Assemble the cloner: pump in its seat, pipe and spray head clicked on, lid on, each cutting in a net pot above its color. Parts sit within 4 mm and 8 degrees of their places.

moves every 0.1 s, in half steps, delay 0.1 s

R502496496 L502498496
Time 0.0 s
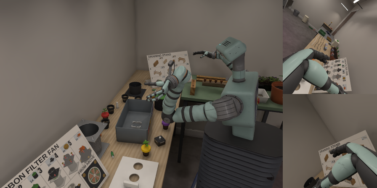C528 R615628665408515463462495592081t513490603i518589604m503590605e708669621 L508603455401511493491478597081t513510603i518411604m503411605e541665498

R502488496e506486499 L504490496e507494509
R504472496e518460498 L505476494e520476524
R506458496502500502500e524436498 L505460494502500502500e530460528
R506448496e522428500 L506448496e532450523
R504446496e516430503 L504446496e530450518
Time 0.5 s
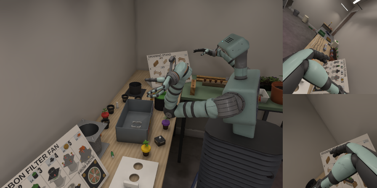C528 R615621665408514463462494592081t513490603i518589604m503590605e712661621 L509596454401510493491477597081t513510603i518411604m503411605e545658503

R500454496e512438501 L500456498e529460508
R496460498e508442501 L496462498e528466504
R496464500e508446501 L494466498e528468504
R498474498500500498500e508454497 L496476500500500498500e532478501
R500490498e506472498 L498492500e524492504
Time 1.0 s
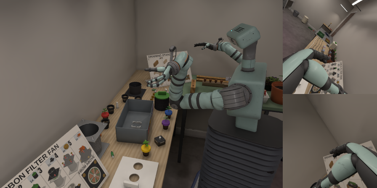C528 R615610665408514463462495592081t513490603i518589604m503590605e716643621 L509585455401510493490477597081t513510603i518411604m503411605e552646505

R500498498e502490500 Le510502505
Re500500502
hold
hold
hold
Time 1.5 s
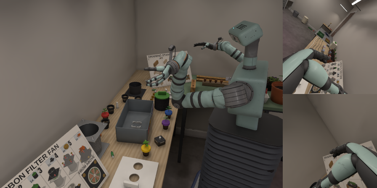C528 R615610665408515463462495592081t513490603i518589604m503590605e716640621 L508585455401511493490478597081t513510603i518411604m503411605e555645506

L503494490498498502500
L499490482496494504500
L492484471493490509500e486508475
L489474459489484513500e481514461
L488464447483480519500e473518442
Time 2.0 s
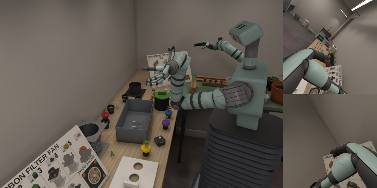C528 R615610665408515463462495592081t513490603i518589604m503590605e716640621 L507582451401506486486481597081t513510603i518411604m503411605e553646503

L487456439478478524500e470522422
L489446433474478530500e471524406
L489432433469478535500e473522390
L489422439461482539500e478518373
L490414449453490542500
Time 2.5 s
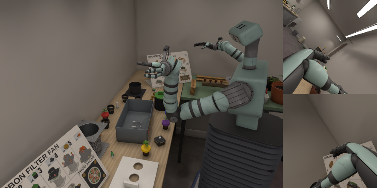C528 R615609665408515463462495592081t513490603i518589604m503590605e717640621 L503566434409474469468499595081t513510603i518411604m503411605e545650480

L489408461447498542500
L496410476439504543500
L513432493433506543500
L523462516427512536500e549518384
L515488541420520524500e556520401
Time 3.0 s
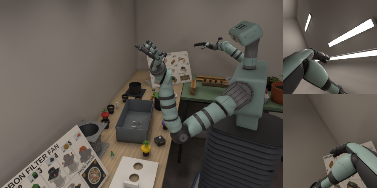C528 R615609665408515463462495592081t513490603i518589604m503590605e716640621 L504544428428430497461536585081t513510603i518411604m503411605e547651441

L499514558418528506500e561514409
L479544562421534484500e562508417
L464572551427536466500e559504429
L455596536436534447500e557500437
L449618512448530430500e556498443
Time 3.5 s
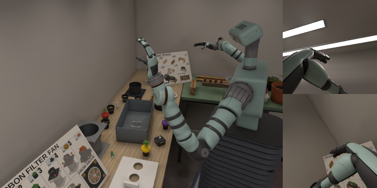C528 R615609665408515463462495592081t513490603i518589604m503590605e716640621 L499556445433460562491588547081t513510603i518411604m503410605e562654417

L455634486463528419500e556498449
L467642464479524413500e557498455
L484638451487516413500e555494460
L497632440491506412500e551490462
L509620435496498418500e547488466
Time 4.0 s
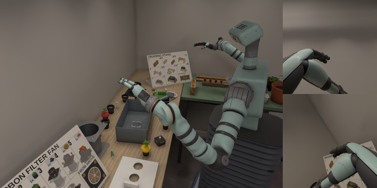C528 R615609665408515463462495592081t513490603i518589604m503590605e716640621 L490596439446527580566573520081t513510603i518411604m503410605e578654404

L521606434496492426500e544486470
L527592434497488432500e538484473
L529576438497484442500e532484477
L530560443498484450500e527486482
L528546452497486460500e521486484
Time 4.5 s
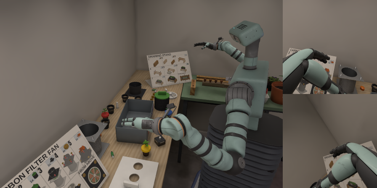C528 R615609665408515463462495592081t513490603i518589604m503590605e716640621 L497624421466557575594519528081t513510603i518411604m503410605e589652397

L523534462498488470500e517490489
L518520475498492480500e511492491
L511508487499496490500e506494496
L504502496498498496500
hold
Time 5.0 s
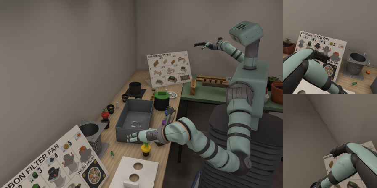C528 R615609665408515463462495592081t513490603i518589604m503590605e716640621 L501632413473564572594500535081t513510603i518411604m503410605e593649394

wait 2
L502496500
hold
L502494500
L504494500
hold
L502496500
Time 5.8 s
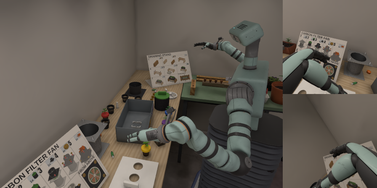C528 R615609665408515463462495592081t513490603i518589604m503590605e716640621 L502631413473565571594500535081t513510603i518411604m503410605e594649394

hold
hold
hold
Li501500500
Lm501500500
Li502500500m502500500
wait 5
L502500504500502500500t500496501i500508501m500505500
L505504510498506498500
L508510519494512498500t500496501m500505500
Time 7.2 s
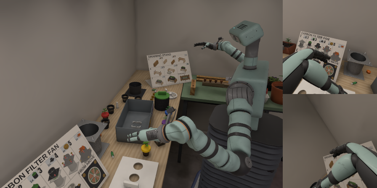C528 R615609665408515463462495592081t513490603i518589604m503590605e716640621 L502632414473565572594500535081t513510604i520413605m505411605e594649394

L510516529494518498500t500493500i500503500m500505500
L515524543494524498500m500505500
L518532551494530498500t500489502i500506501m500505501
L518534555492532499500t500499500i500501500m500502500e493518511
L519534557490534499500i500499500
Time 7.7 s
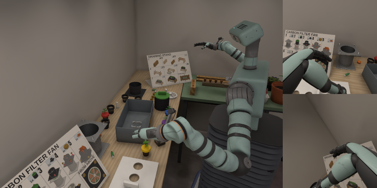C528 R615609665408515463462495592081t513490603i518589604m503590605e716640621 L505638424488569571599500516067t513500605i520421606m505420605e594651395

L517532557488532499500
L518532555486532501500
L518530553484530501500
L518530553482530501500e485506509
L518530553480530504500
